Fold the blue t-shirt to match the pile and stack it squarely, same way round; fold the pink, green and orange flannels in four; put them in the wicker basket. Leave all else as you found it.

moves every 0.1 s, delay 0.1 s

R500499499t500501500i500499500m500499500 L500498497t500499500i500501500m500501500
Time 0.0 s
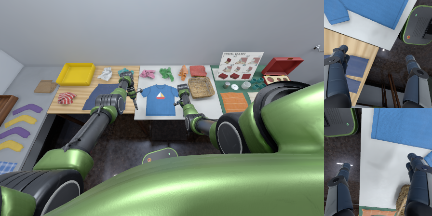C564 R545735359500600500474500596126t500425646i512574647m488574647e547647296 L443710368500600500526500404126t500575645i512426647m488426647e441614307

R499499499500502500500t500509500i500491500m500491500 L500498497500498500500t500491500i500509500m500509500
R498499499500506500500t500512500i500488500m500488500 L502499496500495500500t500488500i500512500m500512500
R497499498500511500500t500511499i500489499m500489499 L503500495500491500500t500489500i500511500m500511500
R496499498500515500500t500510499i500490499m500490499 L504502495500488500500t500489500i500511500m500511500
R496499498500519500500t500511500i500489500m500489500 L505502495501485500500t500489500i500511500m500511500
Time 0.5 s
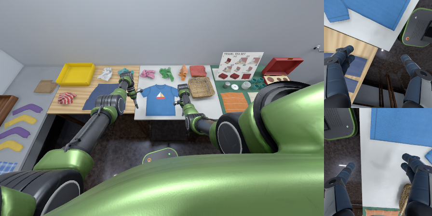C564 R545735359500600500484500599102t500440645i512559647m488559647e547647296 L444710367500600500534500406103t500561646i512441647m488441647e441616306

R495499498500521500500t500512500i500488500m500488500 L506503495500482500500t500489500i500511500m500511500
R495500498500523500500t500512500i500488500m500488500 L507504495500481500500t500489500i500511500m500511500
R494500498500523500500t500512500i500488500m500488500 L507504495500480500500t500489500i500511500m500511500
R494500498500524500500t500512500i500488500m500488500 L507505495501480500500t500489500i500511500m500511500
R494500498500524500500t500512500i500488500m500488500 L507505495501480499500t500489500i500511500m500511500
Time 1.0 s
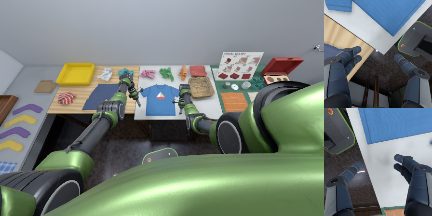C564 R543735359500600500516500599065t500458646i512541647m488541647e548647296 L447712366499600500558500419068t500543646i512458647m488458647e440623301

R494500498501524500500t500512500i500488500m500488500 L507505496501481499500t500489500i500512500m500512500
R495500498501523500500t500504500i500497500m500497500 L507506496500481499500i500507500m500507500
R494500499500523500500t500514497i500490498m500490498 L508507496500481500500t500491498i500507499m500507499
R494500499500523501500t500503500i500497500m500497500 L508507496500480500500t500496500i500504500m500504500
R494500499500524501500t500513497i500489498m500489498 L508508496500480500500t500491498i500507499m500507499
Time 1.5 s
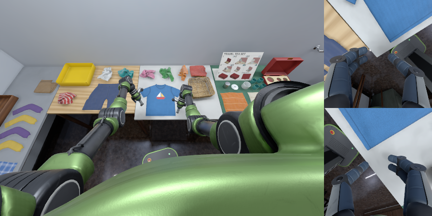C564 R540735359500600500548500588037t500474644i512528646m488528646e549648294 L450715365500600500579500438043t500530645i512470646m488470646e440628295

R495500498500524500500t500498501i500501501m500501501 L507507496501480500500t500482495i500515497m500515497
R494500498500524500500t500496501i500502501m500502501 L507507496501481500500t500495499i500504499m500504499
R494500499501524500500 L507508496500481500500t500507502i500496501m500496501
R494501499501523500500i500501500m500501500 L507508496500481500500
R494501499501523500500 L507509496500480499500
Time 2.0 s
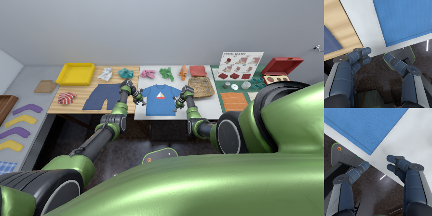C564 R538736359500600500575500566040t500471645i512528647m488528647e550650289 L453719365500600500593500463036t500527645i512474646m488474646e441634290

R494501499500523500500 L507509496501480499500
R494501498500524500500 L507509497501481500500
R494501498500524500500 L507509496501481500500
R494501499501524500500 L507509496500482500500
R494502499501523501500 L507510496500482500500
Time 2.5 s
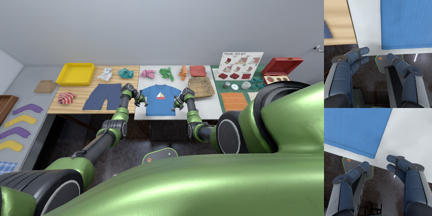C564 R535737359501600500593500536040t500471645i512528646m488528646e550652284 L456723363500600500600500491039t500529645i512472647m488472647e441638283

R494502499501523501500 L507511496500482500500
R494503499500523500500 L507511497501482500500
R494503499500524500500 L507511497501482500500
R494504500500524500500 L508512496500482500500
R494505499501524500500 L507513496500482500500
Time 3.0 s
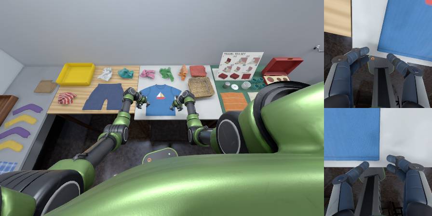C564 R533738359500600499600500502040t500471645i512528646m488528646e550653278 L459728363500600500599500517039t500529645i512472647m488472647e443642278

R495504500501523500500 L507513496500482500500
R495505499501523500500 L507514496501482500500
R494505499500524500500 L507513497501481500500
R494506499501524500500 L508514497501482500500
R494506499501524500500 L507514497501482500500
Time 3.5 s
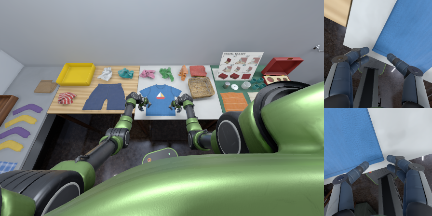C564 R531741360500600500595500468040t500471645i512528646m488528646e549654273 L462734362500600500591500543039t500529645i512472647m488472647e444644275

R494506499501523500500 L507515497500482500500
R494506500500523500500 L507516496500482500500
R494506500500523500500 L507516496500482500500
R494506500501523500500 L507516496501482500500
R494506500501522500500 L507515497501483500500
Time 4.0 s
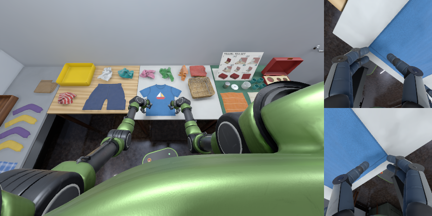C564 R528744360500600500579500438040t500471645i512528646m488528646e549655270 L465741361500600500576500565039t500529645i512472647m488472647e446645273

R495505499501519500500 L506512497501485500500
R496504499500515500500 L505510497501488500500
R497503499500510500500 L503506498500492500500
hold
R499500499501502500500
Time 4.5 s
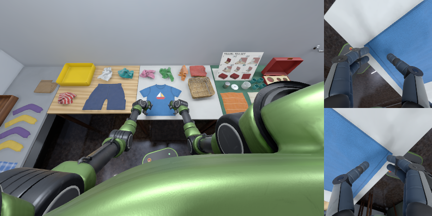C564 R527746360500600500564500423040t500471645i512528646m488528646e548655268 L467745360500600500565500576040t500529645i512472647m488472647e448645273

hold
hold
R500499499
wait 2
R500499499 L499499498
R500499498
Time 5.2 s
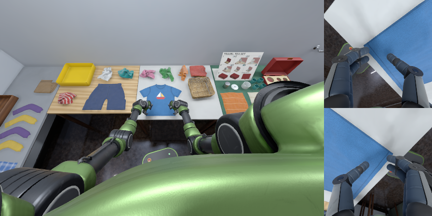C564 R527746360500600501564500423040t500471645i512528646m488528646e549655268 L467745360500600500565500576040t500529645i512472647m488472647e448645273

hold
hold
hold
hold
R500502499 L500502499e500503501
R500509499e500509502 L500508499e500509501
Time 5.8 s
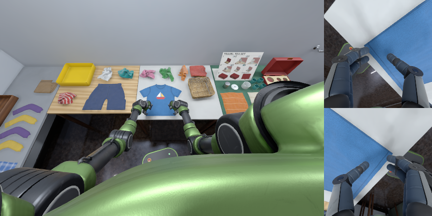C564 R527746360500600501564500423040t500471645i512528646m488528646e549655268 L467745360500600500565500576040t500529645i512472647m488472647e448645273

R500516499e500517502 L500516499e500517500
R500520499e500520502 L500520499e500520500
R500516499e500518502 L500517499e500518500
hold
hold
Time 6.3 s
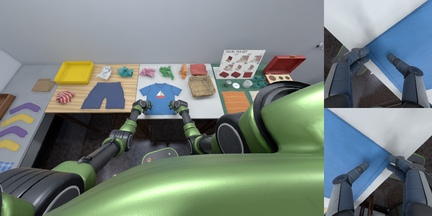C564 R527745360500600500564500423040t500471645i512528646m488528646e549655267 L467745360500600500565500576040t500529645i512472647m488472647e448645272

hold
hold
R500502499 L500501499
R500503499 L499503499
R501505499 L499504499
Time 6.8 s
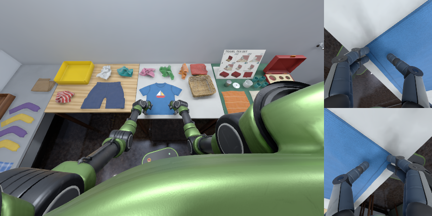C564 R527746360500600501564500423040t500471645i512528646m488528646e549655268 L467746360500600500565500576040t500529645i512472647m488472647e448645273

R501504499 L499504499
R501504499 L500504498
R501504498 L500504498
R501503498
L500501499
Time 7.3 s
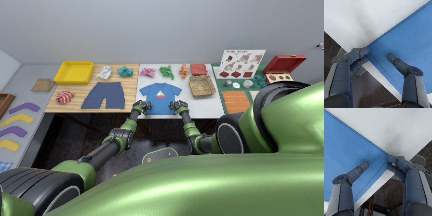C564 R528748360500600500564500423040t500471645i512528646m488527646e549655268 L467748360500600500565500576039t500529645i512472647m488472647e448644275

hold
hold
hold
R500501499 L500501499
L500502499
R500501499
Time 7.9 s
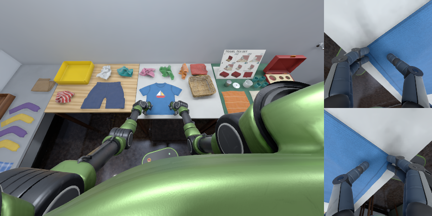C564 R528748360500600501564500423039t500471645i512528646m488527646e549655269 L467748360500600500565500576040t500529645i512472647m488472647e448643276

hold
hold
Rt500504500i500496500m500497500 Lt500496500i500504500m500504500
Rt500505500m500496500 Lt500495500i500505500m500505500
Ri500496500 Lt500495500i500505500
Rt500505500i500496500m500496500 Lt500495500i500505500m500505500
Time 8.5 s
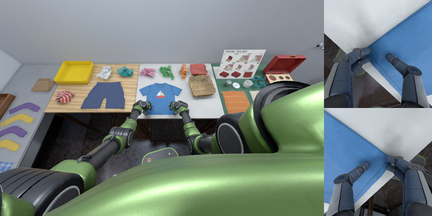C564 R528749360500600501564500423033t500474645i512524646m488524646e548655269 L467748360500600500565500576032t500525645i512476647m488476646e448643276

Rt500505500i500496500m500496501 Lt500495500i500505500m500504500
Rt500505500i500496500 Lt500495500i500505500m500504500
Rt500505500i500496500m500496500 Lt500495500i500505500m500504500
R500501499t500505500i500496500m500495500 Lt500495500i500505500m500504500
Rt500505500i500496500m500495500 Lt500495500i500505500m500504501
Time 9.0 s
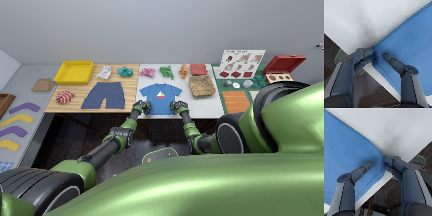C564 R528748360500600501564500423021t500481646i512518646m488519646e548655269 L467748360500600500565500576019t500518646i512483647m488482646e448643276

Rt500505500i500496500m500496500 Lt500494500i500505500m500504501
Rt500505500i500496500m500496500 Lt500494500i500505500m500504500
Rt500506499i500496500m500496500 Lt500494500i500505500m500505500
Rt500506499i500495500m500496500 L499501498t500493499i500505500m500505500
Ri500495500m500496500 Lt500493499i500506500m500505500
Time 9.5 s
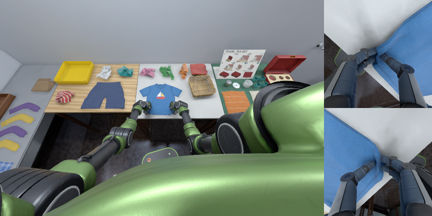C564 R527748360500600501564501423009t500487645i512513646m488512646e548655269 L467748360500600500565500576006t500512646i512490647m488488647e448643276

Rt500505500i500495500m500496500 Lt500493499i500506500m500505500
Rt500505500i500495500m500496500 Lt500494499i500506499m500505500
Rt500505500i500495500m500496501 Lt500499499i500507499m500505500
Rt500500499i500495500m500496501 Lm500505500
Rt500500499i500495500m500495500 Lm500505500
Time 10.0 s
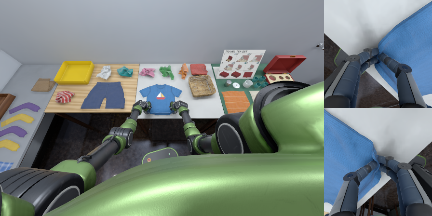C564 R527748360500600501564501423000t500489646i512506647m488506647e549655269 L467748360500600500565500576000t500510646i512496647m488495647e448643276

Ri500494500m500494500 Lm500505500
Rm500494500 Lt500493497i500506497m500503498
Rt500512495i500492495m500493496 Lt500482491i500514493m500511494
Rt500523489i500484491m500485492 Lt500473484i500521488m500518489
Rt500531482i500478486m500479487 Lt500471483i500522487m500520489
Rt500528483i500479487m500480488
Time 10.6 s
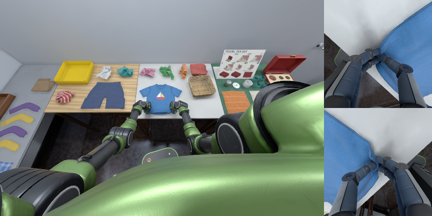C564 R527748360500600501564501423000t500490645i512502646m488502646e548655269 L467749360500600500565500576000t500509645i512499646m488498646e448643276

Rt500527484i500479488
Lt500473484
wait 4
R499496499 L501495499
R498490499499500500500 L502490500
R497482500 L503482500
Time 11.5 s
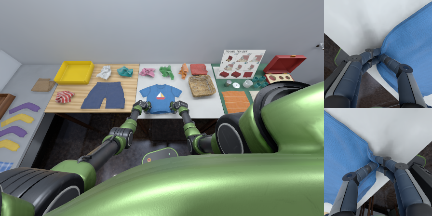C564 R527748360500600500564500423000t500491645i512502646m488502646e549655268 L467748360500600500565500576000t500509645i512499646m488498646e448644275

R497475501 L504475501
R498471501 L504470501
R499468501 L504467501
R500467502 L504466501
R501466502 L504466502
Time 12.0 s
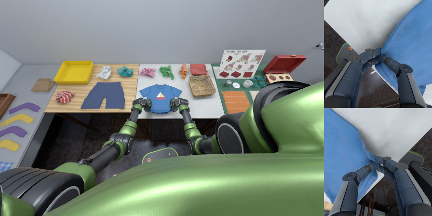C564 R527736361500600500564500423000t500491645i512502646m488502646e549655265 L469736361500600500565500576000t500509645i512499646m488498646e448647268

R502466502 L504467502
R503466502 L504467502
R504468502 L504468502
R505470502 L503470501
R505475501 L502475501
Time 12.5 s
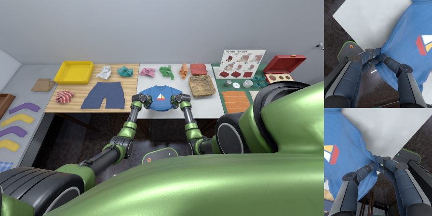C564 R528722362500600500564500423000t500491645i512502646m488502646e549655263 L471722362500600500565500576000t500509645i512499646m488498646e448648264

R504481501 L501480500
R502488500 L501488500
L500493500
hold
R500499499
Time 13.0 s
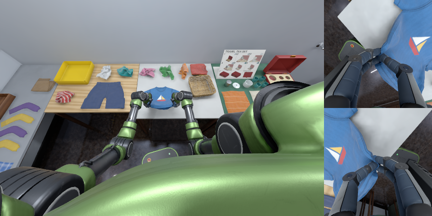C564 R529718362500600500564500423000t500491645i512502646m488502646e549655263 L471717362500600500565500576000t500509645i512499646m488498646e448649264

hold
hold
hold
hold
hold
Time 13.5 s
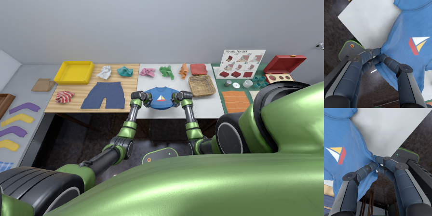C564 R529718362500600500564500423000t500491645i512502646m488502646e549655263 L471717362500600500565500576000t500509645i512499646m488498646e448649264

hold
hold
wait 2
R501494499 L501495498
R501489499 L501489498
R503481498 L502481497
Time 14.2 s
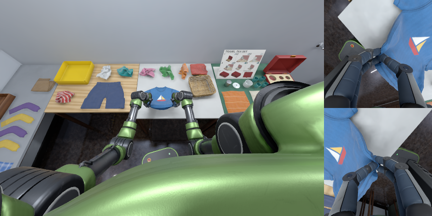C564 R529716362500600500564500423000t500491645i512502646m488502646e549655263 L471716362500600500565500576000t500509645i512499646m488498646e448649264

R503476497 L503475497
R504470497 L504471497
R505468496 L504468496
R505466496 L504467496
R505466496 L504466496
